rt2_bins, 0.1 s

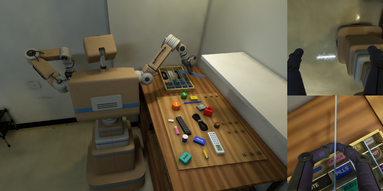R 225 -713 99, -25 -43 -87, -83 55 -4, 0, tips 0 -7 145, 0 6 146. L 306 270 25, 0 0 -100, 0 -100 0, 126, tips 0 75 146, 0 -74 147. Base. Camera -1036 -63 882, 78 -15 -60, -18 -98 1

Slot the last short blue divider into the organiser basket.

0 137 146 128 128 128 147 255 128 128 128 128 128 128 128 128 128 128 128 128 0 128 128 128 128 128 128 128 128 128
